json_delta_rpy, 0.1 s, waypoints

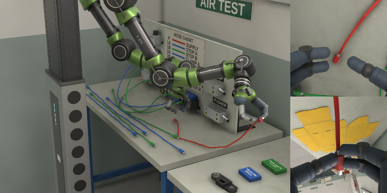R 390 -770 1103, 12 -67 -73, 99 2 14, 3, tips 0 -9 126, 12 10 131, -12 12 131. L 405 -185 927, 15 7 -99, -99 2 -15, 24, tips 0 21 129, 12 -20 130, -12 -20 131. Base. Camera -695 -1897 1776, 44 83 -35, 88 -47 -1

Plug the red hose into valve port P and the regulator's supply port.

{"right": {"position": {"x": 0.1, "y": 0.2, "z": 0.3}, "rotation": {"roll": 0.7, "pitch": -0.2, "yaw": -0.1}, "grip": 0.00, "thumb": {"thumb_x": 0.0, "thumb_y": 13.9, "thumb_z": -9.9}, "index": {"index_x": 0.0, "index_y": -13.8, "index_z": -8.4}, "middle": {"middle_x": 0.0, "middle_y": -16.0, "middle_z": -10.1}}, "left": {"position": {"x": 3.5, "y": 25.6, "z": -0.2}, "rotation": {"roll": -2.2, "pitch": -3.6, "yaw": -9.7}, "thumb": {"thumb_x": 0.0, "thumb_y": 0.3, "thumb_z": 0.1}, "index": {"index_x": 0.0, "index_y": 0.6, "index_z": -0.3}, "middle": {"middle_x": 0.0, "middle_y": -0.9, "middle_z": 0.1}}, "base": {"forward": -0.4, "left": 0.2, "turn_left": 0.0}}
